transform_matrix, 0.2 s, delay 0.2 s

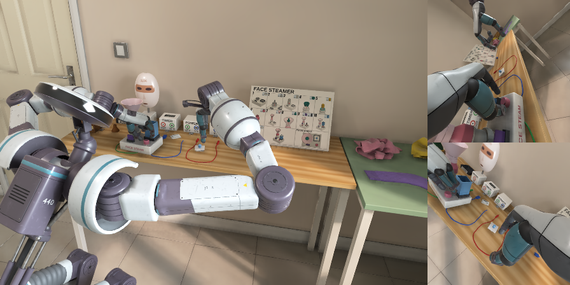R 658 -216 144, 0 0 -100, 82 57 0, 36, tips 21 19 153, 21 97 155, 9 54 93. L 610 66 85, 40 -2 -92, -50 84 -23, 18, tips 21 -31 153, 23 -85 154, 9 -54 91. Base. Camera -417 -834 722, 79 41 -44, 47 -88 3
right matrix: -0.573 0.820 0.000 0.658 0.820 0.573 0.002 -0.216 0.002 0.001 -1.000 0.144; gripper: 0.036; thumb: 0.021 0.019 0.153; index: 0.021 0.097 0.155; middle: 0.009 0.054 0.093
left matrix: -0.770 -0.495 0.403 0.610 -0.547 0.837 -0.016 0.066 -0.329 -0.233 -0.915 0.085; gripper: 0.018; thumb: 0.021 -0.031 0.153; index: 0.023 -0.085 0.154; middle: 0.009 -0.054 0.091
base: 0.000 0.000 0.000

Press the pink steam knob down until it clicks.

right gripper: 0.037; middle: 0.009 0.054 0.092
left matrix: -0.772 -0.491 0.403 0.609 -0.543 0.839 -0.018 0.066 -0.330 -0.233 -0.915 0.085; gripper: 0.010; thumb: 0.022 -0.037 0.153; index: 0.023 -0.080 0.154; middle: 0.009 -0.055 0.092
